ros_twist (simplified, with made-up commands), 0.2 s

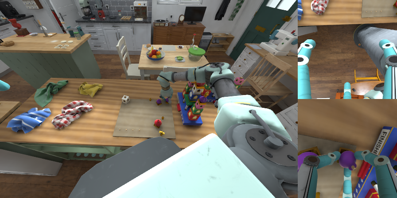R 499 -406 46, -5 -26 -96, -65 -72 23, 34, tips 0 -25 146, 22 13 146, -21 13 146. L 371 259 532, 0 0 -100, 0 -100 0, 142, tips 0 82 147, 71 -41 147, -71 -41 147. Base. Head -26 49. Camera 96 -34 671, 58 -28 -76, -44 -90 0

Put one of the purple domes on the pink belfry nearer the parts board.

right_twist: {linear: {x: 0.000, y: 0.004, z: 0.192}, angular: {x: 0.00, y: 0.00, z: 0.00}}
right_gripper: {position: 0.019}
right_thumb: {thumb_x: 0.000, thumb_y: 0.000, thumb_z: 0.000}
right_index: {index_x: 0.000, index_y: 0.000, index_z: 0.000}
right_middle: {middle_x: 0.000, middle_y: 0.000, middle_z: 0.000}
left_twist: {linear: {x: 0.002, y: 0.000, z: 0.000}, angular: {x: 0.00, y: 0.00, z: 0.00}}
left_gripper: {position: 0.142}
left_thumb: {thumb_x: 0.000, thumb_y: 0.000, thumb_z: 0.000}
left_index: {index_x: 0.000, index_y: 0.000, index_z: 0.000}
left_middle: {middle_x: 0.000, middle_y: 0.000, middle_z: 0.000}
cmd_vel: {linear: {x: 0.000, y: 0.000}, angular: {z: 0.00}}
head: {pan: 0.00, tilt: 0.00}
